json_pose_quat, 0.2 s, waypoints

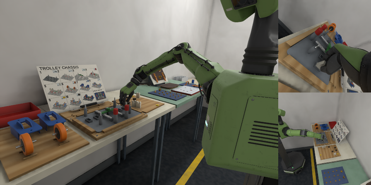R 526 -448 62, 26 -10 -96, 41 91 2, 9, tips 15 34 124, 23 58 125, 7 58 125, -11 43 56. Base. Camera 236 420 383, 22 -94 -26, -97 -24 6
{"arm": {"position": [0.526, -0.448, 0.062], "rotation": [0.140, 0.207, 0.968, -0.019], "gripper": 0.009, "thumb": [0.015, 0.034, 0.124], "index": [0.023, 0.058, 0.125], "middle": [0.007, 0.058, 0.125], "ring": [-0.011, 0.043, 0.056]}, "base": [0.000, 0.000, 0.000]}

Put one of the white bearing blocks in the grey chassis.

{"arm": {"position": [0.526, -0.448, 0.060], "rotation": [0.141, 0.209, 0.967, -0.021], "gripper": 0.000, "thumb": [0.017, 0.050, 0.119], "index": [0.022, 0.050, 0.122], "middle": [0.006, 0.050, 0.122]}}
